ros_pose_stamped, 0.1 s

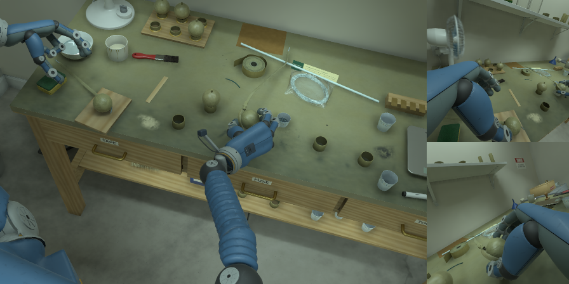R 845 410 68, 47 74 -49, 88 -36 30, 67, tips 27 25 198, 42 118 200, 12 118 200, -19 69 90. L 367 811 196, 41 -53 -74, -84 -55 -7, 110, tips 26 -7 198, 42 -142 200, 11 -143 200, -18 -64 106. Camera 180 -322 1246, 34 48 -80, 86 -50 7
right_pose: {position: {x: 0.8450, y: 0.4103, z: 0.0677}, orientation: {x: -0.670, y: -0.543, z: -0.480, w: 0.162}}
right_gripper: {position: 0.0670}
right_thumb: {thumb_x: 0.0272, thumb_y: 0.0248, thumb_z: 0.1979}
right_index: {index_x: 0.0420, index_y: 0.1175, index_z: 0.2000}
right_middle: {middle_x: 0.0117, middle_y: 0.1178, middle_z: 0.1999}
right_ring: {ring_x: -0.0191, ring_y: 0.0691, ring_z: 0.0900}
left_pose: {position: {x: 0.3672, y: 0.8115, z: 0.1961}, orientation: {x: 0.814, y: -0.455, z: 0.331, w: 0.141}}
left_gripper: {position: 0.1099}
left_thumb: {thumb_x: 0.0265, thumb_y: -0.0066, thumb_z: 0.1979}
left_index: {index_x: 0.0419, index_y: -0.1421, index_z: 0.1999}
left_middle: {middle_x: 0.0111, middle_y: -0.1426, middle_z: 0.1999}
left_ring: {ring_x: -0.0184, ring_y: -0.0644, ring_z: 0.1061}

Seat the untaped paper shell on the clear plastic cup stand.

right_pose: {position: {x: 0.8389, y: 0.4008, z: 0.0736}, orientation: {x: -0.670, y: -0.543, z: -0.480, w: 0.161}}
right_gripper: {position: 0.0959}
right_thumb: {thumb_x: 0.0267, thumb_y: 0.0087, thumb_z: 0.1979}
right_index: {index_x: 0.0420, index_y: 0.1368, index_z: 0.2000}
right_middle: {middle_x: 0.0117, middle_y: 0.1370, middle_z: 0.1999}
right_ring: {ring_x: -0.0186, ring_y: 0.0660, ring_z: 0.0986}
left_pose: {position: {x: 0.3669, y: 0.8115, z: 0.1962}, orientation: {x: 0.814, y: -0.455, z: 0.331, w: 0.141}}
left_gripper: {position: 0.1101}
left_thumb: {thumb_x: 0.0268, thumb_y: -0.0069, thumb_z: 0.1979}
left_index: {index_x: 0.0419, index_y: -0.1423, index_z: 0.1999}
left_middle: {middle_x: 0.0111, middle_y: -0.1429, middle_z: 0.1999}
left_ring: {ring_x: -0.0184, ring_y: -0.0645, ring_z: 0.1061}
